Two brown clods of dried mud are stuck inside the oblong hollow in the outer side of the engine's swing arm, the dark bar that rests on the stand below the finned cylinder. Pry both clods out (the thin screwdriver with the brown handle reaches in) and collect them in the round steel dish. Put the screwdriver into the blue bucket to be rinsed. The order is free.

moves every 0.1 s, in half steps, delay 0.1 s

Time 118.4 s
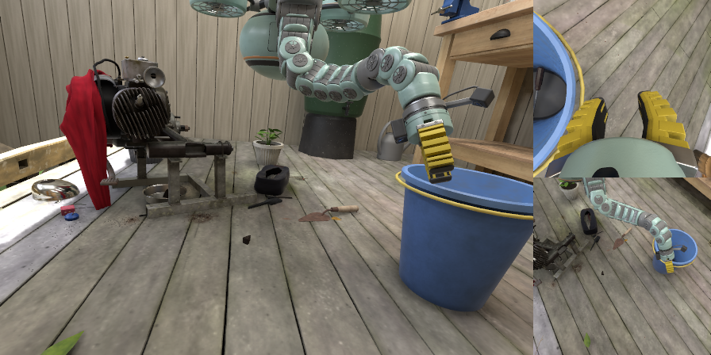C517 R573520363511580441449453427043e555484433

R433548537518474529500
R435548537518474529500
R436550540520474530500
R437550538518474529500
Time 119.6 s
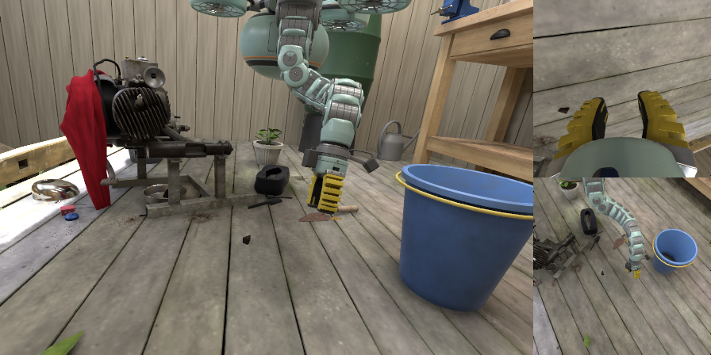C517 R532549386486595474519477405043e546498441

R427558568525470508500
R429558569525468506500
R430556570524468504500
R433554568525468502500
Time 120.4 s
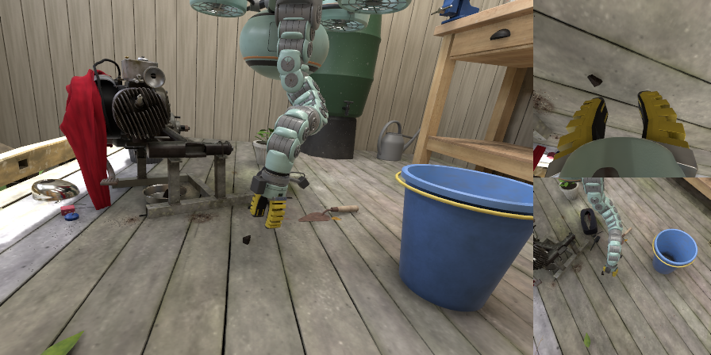C517 R504572413485599498559507420043e531512450

R466542552514474490500
R473534542511476491500
R485522527506486494500
R494508511501494496500
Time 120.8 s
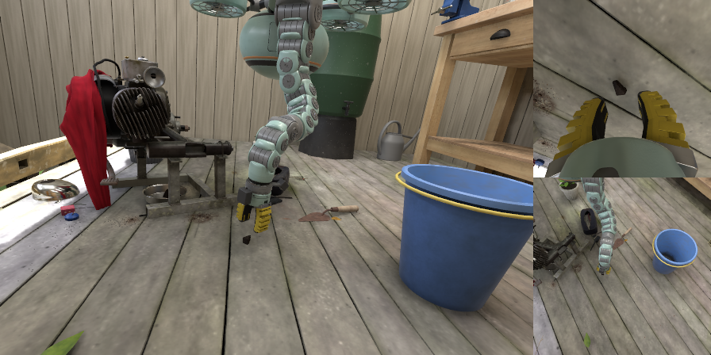C517 R497581424490599506574511433043e524518454

hold
hold
hold
R498500499
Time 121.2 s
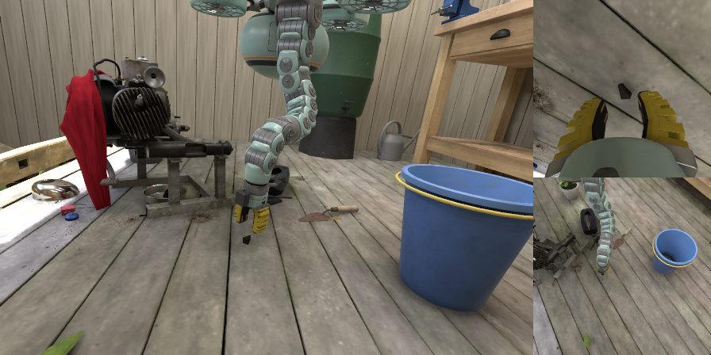C517 R496582425492599506576510435043e523518454

hold
R498500499
R499500497
hold
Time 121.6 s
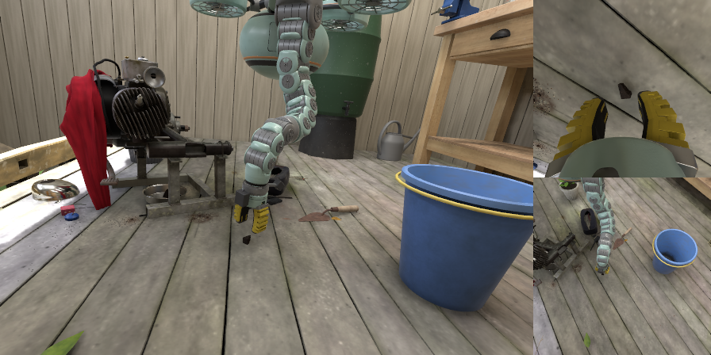C517 R496582425492599507576511435043e523518454

hold
hold
R497514501
R497526501
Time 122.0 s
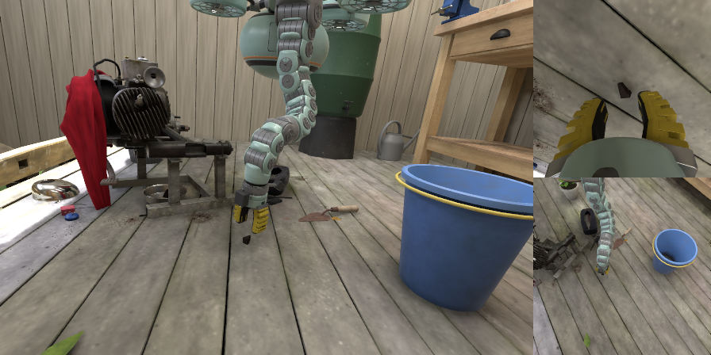C517 R495582425492599507576511435043e522518454

R497532501
R497532501
R498532499
R497530501
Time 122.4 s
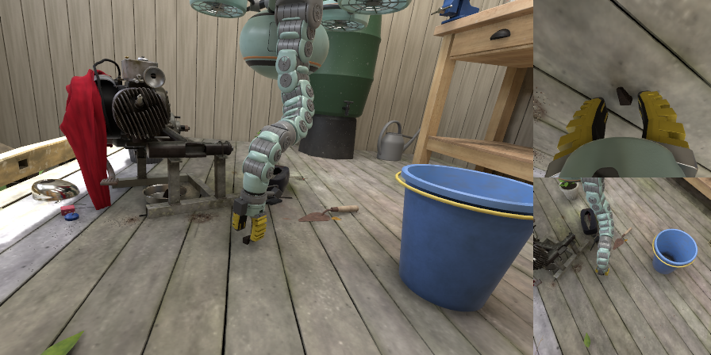C517 R494588424492599507576511435043e520520453

R499518502
R497506501500500500500
hold
hold
hold
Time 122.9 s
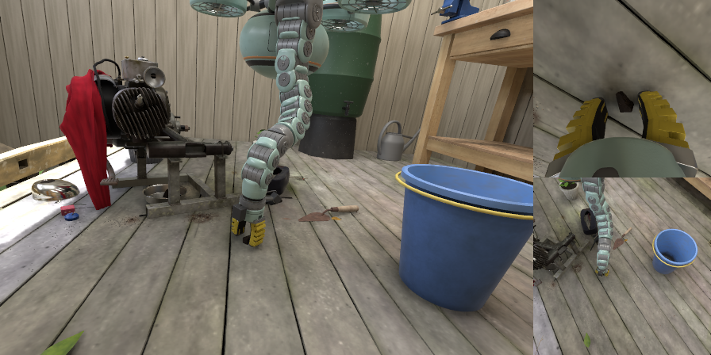C517 R494592425492599507576511435043e518521453

hold
hold
R503500499
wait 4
R499504502
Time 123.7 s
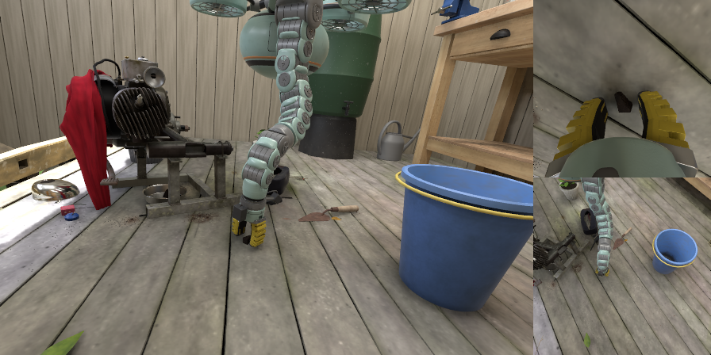C517 R495592425492599507576511435043e518521453

R500508500
R500510500
R500510500
R500500500
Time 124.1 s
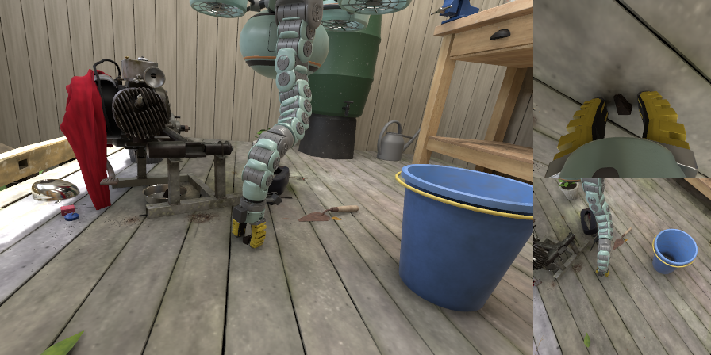C517 R495593424492599507576511436043e518521452

R497498501
hold
hold
hold
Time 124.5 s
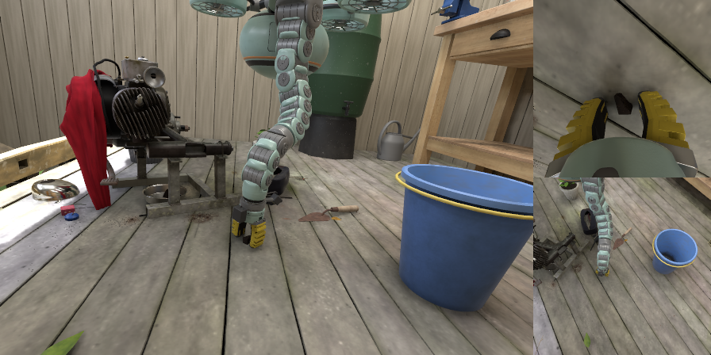C517 R495593425492599507576511435043e518521453

hold
R500500500500500500460
R500500500500500500460
R500500500500500500460
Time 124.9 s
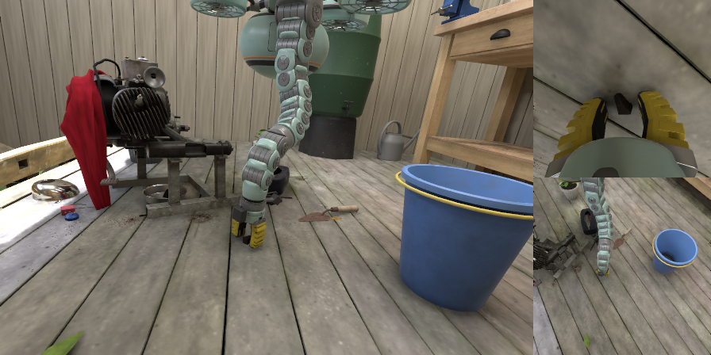C517 R495593425492599507576511435043e518521453

hold
R500500500500500500462
hold
hold
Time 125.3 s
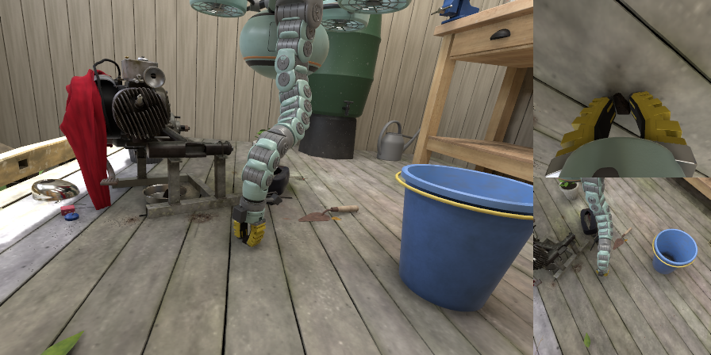C517 R495593425492599507576511435019e518521452

hold
hold
hold
hold
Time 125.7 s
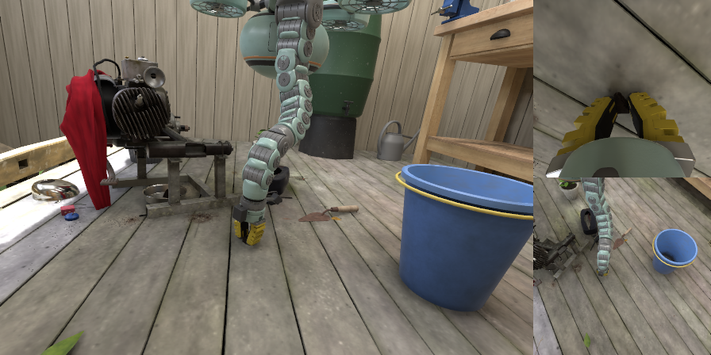C517 R495592424492599507576510435015e518521453

hold
hold
hold
R497484501
R497462501
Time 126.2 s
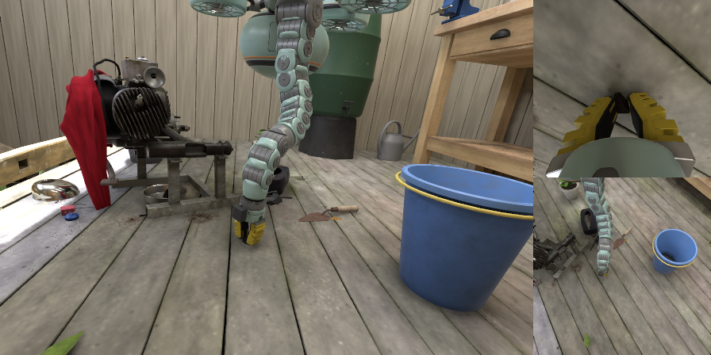C517 R495592424492599507576510435015e518521453

R498446499
R502448501
R503466499
hold
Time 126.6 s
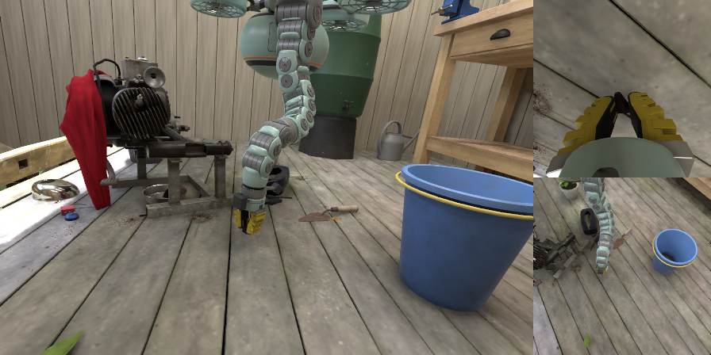C517 R494583425492599506575510435014e521519454

hold
hold
hold
hold
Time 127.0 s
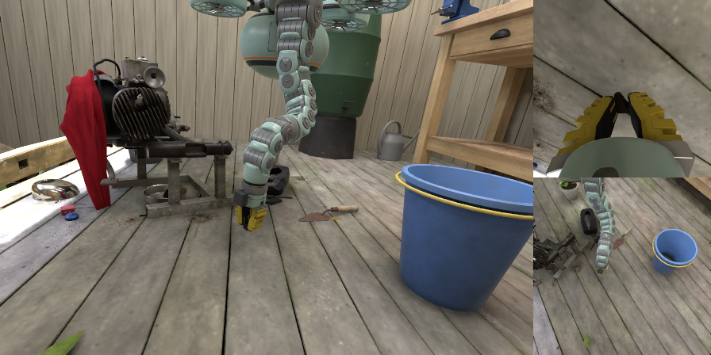C517 R495581425492599507576511435014e522518454

R492492504504502508500
R484482509509506518500
R474470515515510526500
R471466518518512529500
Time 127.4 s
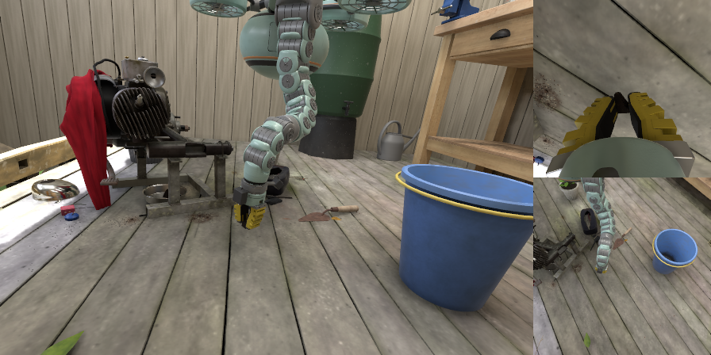C517 R493580425487599510574516434014e523518454

R468462521519514532500
R466462520520514534500
R465460522520512534500
R463456523522510535500
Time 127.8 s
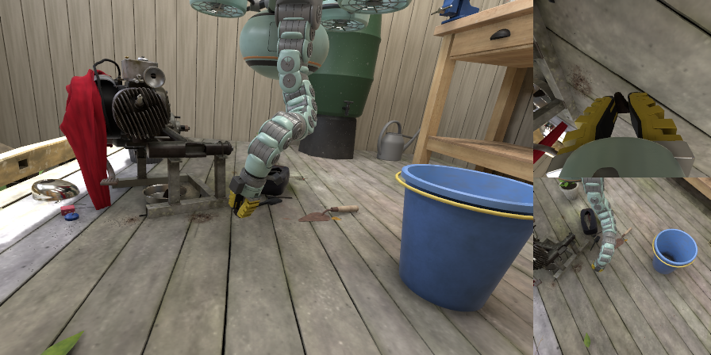C517 R487572429468592523562538431014e524517452

R461454523523508533500
R458452524525506534500
R456448525525502532500e503498484
R454446529528500530500e509496486
